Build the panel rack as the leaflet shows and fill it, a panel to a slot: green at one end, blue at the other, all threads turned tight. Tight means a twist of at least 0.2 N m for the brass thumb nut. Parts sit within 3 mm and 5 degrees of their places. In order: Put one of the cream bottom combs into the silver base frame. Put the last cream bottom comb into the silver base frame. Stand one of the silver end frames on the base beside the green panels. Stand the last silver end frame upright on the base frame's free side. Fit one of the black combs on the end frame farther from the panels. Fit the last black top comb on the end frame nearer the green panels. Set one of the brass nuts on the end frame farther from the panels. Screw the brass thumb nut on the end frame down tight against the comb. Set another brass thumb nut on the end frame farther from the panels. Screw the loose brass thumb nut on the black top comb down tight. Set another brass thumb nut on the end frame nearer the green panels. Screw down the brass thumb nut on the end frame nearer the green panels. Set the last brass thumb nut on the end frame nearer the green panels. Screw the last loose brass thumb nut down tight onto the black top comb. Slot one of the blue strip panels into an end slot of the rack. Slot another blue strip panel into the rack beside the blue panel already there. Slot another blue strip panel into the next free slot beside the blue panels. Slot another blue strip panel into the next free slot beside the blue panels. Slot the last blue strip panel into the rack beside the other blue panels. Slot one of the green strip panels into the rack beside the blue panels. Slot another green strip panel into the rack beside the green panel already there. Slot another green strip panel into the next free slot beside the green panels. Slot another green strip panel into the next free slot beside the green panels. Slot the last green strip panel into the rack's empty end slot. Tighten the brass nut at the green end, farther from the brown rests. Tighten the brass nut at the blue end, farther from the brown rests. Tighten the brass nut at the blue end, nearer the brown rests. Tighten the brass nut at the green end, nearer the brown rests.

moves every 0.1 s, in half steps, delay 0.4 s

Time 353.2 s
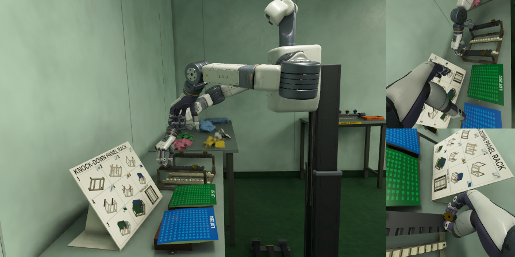C509 R464591580500600500433500426017t515531624i523565625m505563624r490540561l479539554e531514656 L494536508500600501557500418096t515512623i521394624m504394625r487393622l472396602e569496436

R497500501502612501500t503510497m500497499l500501499
R497500501502618501500t503515495i498492497m500495498r500502499e494532406
R497500501502620501500t504524492i498488496m500491496l500501500
R497500501502620501500t505529489i498486495m499489495
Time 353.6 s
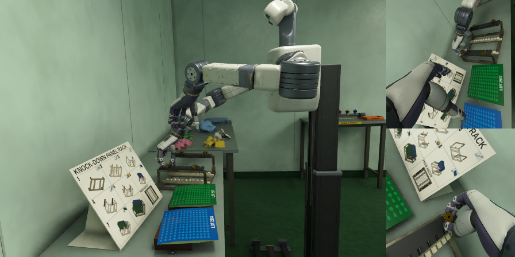C509 R464591580501600500405501469019t514530624i524564625m506563625r490541557l479540552e532519654 L494536508500600500557500418096t515512623i521394624m504394625r487393622l472396602e569496436

R499500502501612498500t506532487i498485495m499488495e491490378
R501500503501574498500i498487495
Rt506529488m500489495
Rt506527490i497487496m500490496
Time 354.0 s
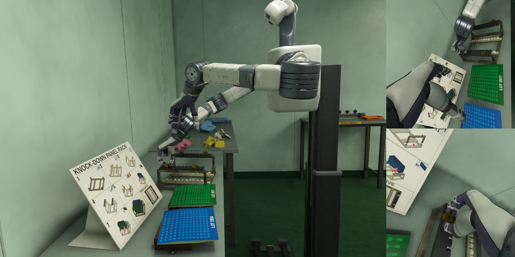C509 R464591580500600499411500545019t514529624i524563625m506563624r490543556l478541551e532526637 L494536508500600500557500418096t515512623i521394624m504394625r487393622l472396602e569496436

Rt506525491i497488496m500491496
Rt506523492i498489497m500492497
R499500502501498498500t502512497i499494499m500496499
R497500501501492498500t499500500i501500500m500499500
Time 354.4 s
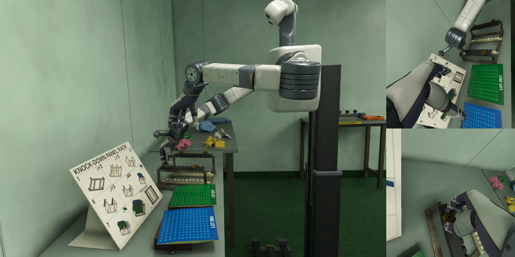C509 R464591579500600500445500584017t513530624i524563625m506563624r490543556l478542551e531525621 L494536507500600501557500418096t515512623i521394624m504394625r487393622l472396602e569496436

R496500502501464498500t499498500i500502500m500502500e495494540
R496498502500422500500t500497499i500504499m500504499
R499498504500390500500t500495500i500506500m500507500r500499502l500499501e497484621
R503500502499378497500t501496500i500505500r500500504l501497503
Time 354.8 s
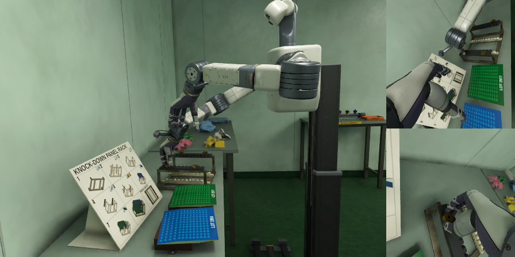C509 R465591580500600500445500584018t514530624i524563625m506563625r490543556l478542551e531525621 L494536508500600500557500418096t515512623i521394624m504394625r487393622l472396602e569496436

R504500501499374497500t501497500r500499503l501498505e507468611
R503500499498374499500t501499500m501501501r500497504l500499503
R501500498498382499500t501500500r500498504l500500502
R501500498498400499500t500501500i500501500r500498504l500500502e498460542
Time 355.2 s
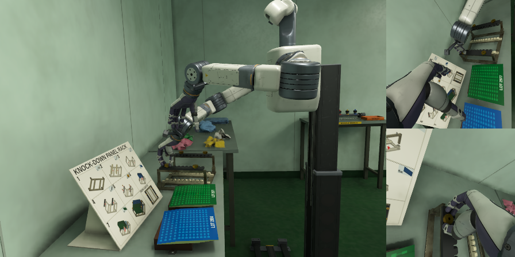C509 R464590580499600500414499551028t514524624i524567625m506567624r490543556l478541551e530524635 L494536507500600501557501418096t515512623i521394624m504394625r487393622l472396602e569496436

R500498500497416501500t500501500r500500502
R499498502497428501500r500500502l501500502
R497498501499434502500
R497500501499440502500r500500502l500500502
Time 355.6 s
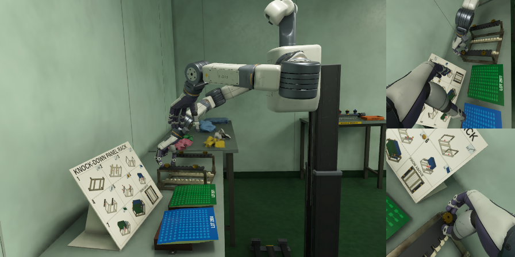C509 R464591580501600501405501470033t515522624i524570625m506571625r490540562l478539555e531518653 L494536508500600501557500418096t515512623i521394624m504394625r487393622l472396602e569496436

R498500499498440499500
R500502500498434499500
R501500498500428500500
R500502500500424500500
